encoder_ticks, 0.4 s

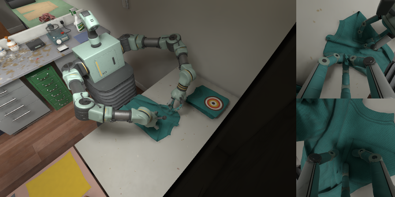R joints 99 18 -113 74 -71 70 -82, 561 -9 25, -11 42 -90, 24 -87 -44, 40, tips 0 -28 147, 24 14 146, -24 14 146. L joints 103 29 -110 72 -73 76 -94, 603 111 89, 0 -46 -89, -26 -86 45, 1, tips 0 10 144, 7 -4 143, -7 -4 143. Torso joints 245. Base. Camera 932 -343 901, -48 39 -78, 68 73 -6
3171,2251,766,2885,1236,2842,1112,40,0,-28,147,24,14,146,-24,14,146,3225,2383,794,2867,1221,2913,978,1,0,10,144,7,-4,143,-7,-4,143,245,0,0,2048

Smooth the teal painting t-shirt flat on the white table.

3173,2284,762,2900,1231,2824,1146,40,0,-28,147,25,14,146,-24,14,146,3225,2383,794,2866,1222,2913,978,26,0,-13,128,-21,12,118,22,12,117,245,0,0,2048
